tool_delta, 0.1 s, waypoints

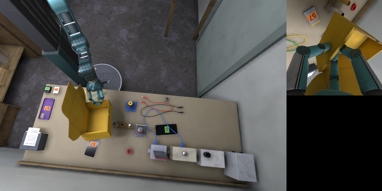R -270 870 222, 8 66 -75, 7 -75 -65, 8, tips 0 -21 152, 6 3 153, -7 4 152. Base. Camera 1072, 1 95 30, 100 -1 0

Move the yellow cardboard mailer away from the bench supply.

R428491528503498501492t500506498i492495495m507496495 B500500499
